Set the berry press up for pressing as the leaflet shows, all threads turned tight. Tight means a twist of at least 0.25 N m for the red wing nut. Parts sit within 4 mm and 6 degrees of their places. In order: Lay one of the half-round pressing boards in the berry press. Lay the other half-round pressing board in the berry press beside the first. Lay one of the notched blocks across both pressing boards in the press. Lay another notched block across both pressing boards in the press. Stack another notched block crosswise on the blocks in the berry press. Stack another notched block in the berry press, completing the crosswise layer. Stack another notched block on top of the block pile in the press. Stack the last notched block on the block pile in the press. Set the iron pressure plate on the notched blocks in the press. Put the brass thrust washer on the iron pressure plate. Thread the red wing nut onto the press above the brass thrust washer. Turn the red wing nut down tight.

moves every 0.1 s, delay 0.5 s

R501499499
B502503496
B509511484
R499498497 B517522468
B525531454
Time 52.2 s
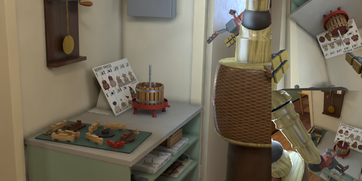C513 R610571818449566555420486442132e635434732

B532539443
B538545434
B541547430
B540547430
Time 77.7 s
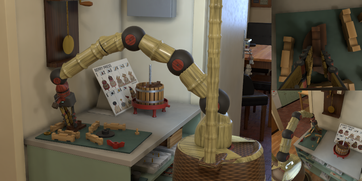C513 R421666759515593533591500459020e501552709

R515473513
R527475525
R537475534500501500500
R541474538
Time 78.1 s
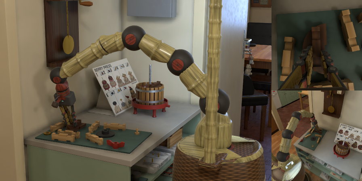C513 R421663759515593533591500460020e502550709

R543474539500502499500
R542475539
R542475539501502499500
R542475540
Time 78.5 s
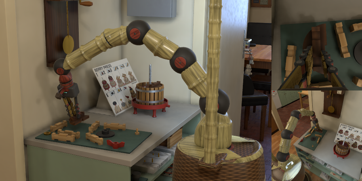C513 R429653766514593533591500460020e511542712

R543475540500501500500
R543476540500502500500
R543476540
R543476540501502499500
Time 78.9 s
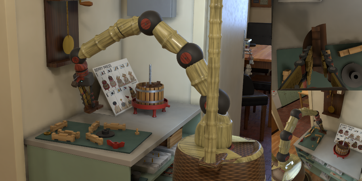C513 R446643783515594532591500458020e523534718

R543476540
R542477540500502500500
R542478540500502500500
R543479540
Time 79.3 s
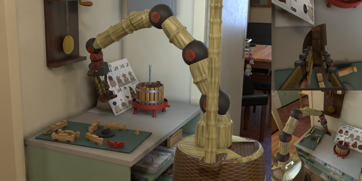C513 R464633801516594532590500455020e535528723

R542482541501501499500
R541485540501502499500
R538493537
R533500532
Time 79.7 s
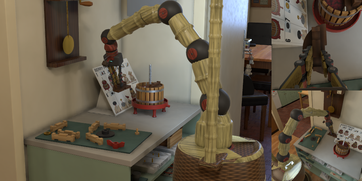C513 R482623818516594531588500453020e544525728

R527507525
R521511517501501500500
R514511510
R510508504
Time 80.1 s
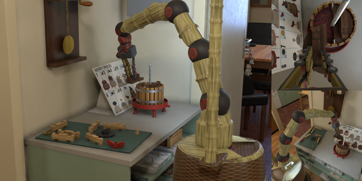C513 R500617836517594530587500451020e550526735

R505504501
hold
hold
hold
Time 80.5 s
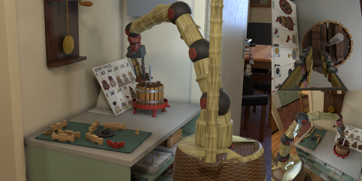C513 R511621847517594530587500450020e552528740

hold
hold
R500497497
hold
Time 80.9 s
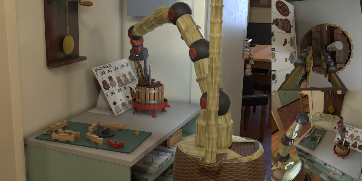C513 R512624848518594531587500451020e553528740

R500497497
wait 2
R500500499
R501503500
R501504500
R501504499501500500500
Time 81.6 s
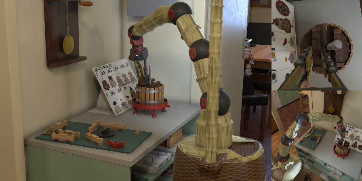C513 R512623847518594531587500451020e553528740

R500506498
R500508498
R500508499
R500507499
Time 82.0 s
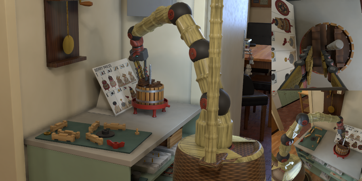C513 R512625848518594531587500451020e552528741

R501505498
R501503498
hold
R500500499
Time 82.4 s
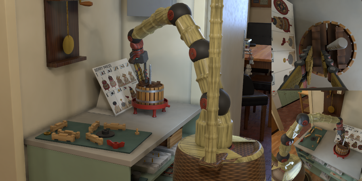C513 R512629848518593531587500450020e552529741

hold
hold
R501499499500500500510
R501498499500500500507
hold
